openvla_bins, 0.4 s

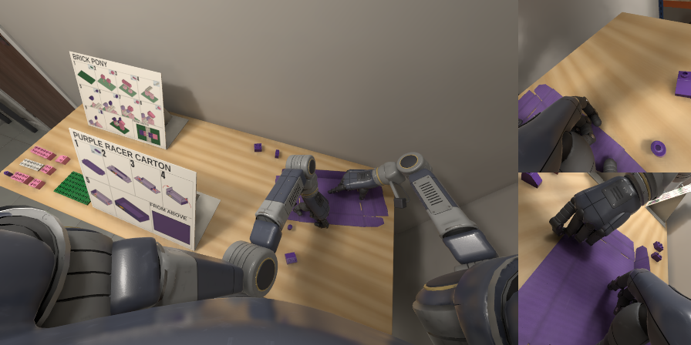R 323 82 752, 1 51 86, -98 -18 12, 69, tips 15 -9 124, 15 105 124, 6 44 73, -10 41 65, -21 39 59. L 170 168 714, -18 57 80, -84 -51 18, 31, tips 16 -15 108, 16 -79 108, 6 -44 74, -10 -40 66, -22 -39 60. Base. Camera 1478, 0 -52 -86

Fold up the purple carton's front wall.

128 128 128 128 128 128 177 128 128 128 128 128 128 128 128 128 128 128 128 128 128 128 128 116 117 128 128 128 83 128 128 128 128 128 128 128 128 128 128 128 128 128 128 128 128 128 128
